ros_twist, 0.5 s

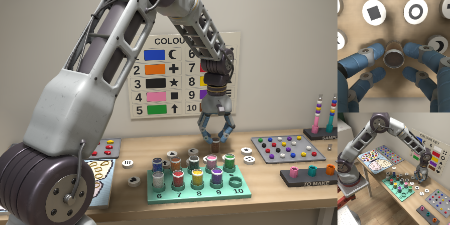R 744 -401 57, 0 -1 -100, 3 100 -1, 24, tips 19 -19 146, 18 20 146, -18 20 146, -18 -20 146. Camera -156 -170 537, 92 -8 -39, -10 -99 -3

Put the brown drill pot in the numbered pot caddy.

twist: {linear: {x: 0.000, y: 0.000, z: -0.028}, angular: {x: 0.00, y: 0.00, z: 0.00}}
gripper: {position: 0.007}
thumb: {thumb_x: 0.000, thumb_y: 0.010, thumb_z: -0.002}
index: {index_x: 0.000, index_y: -0.015, index_z: -0.004}
middle: {middle_x: 0.000, middle_y: -0.013, middle_z: -0.004}
ring: {ring_x: 0.000, ring_y: 0.013, ring_z: -0.004}
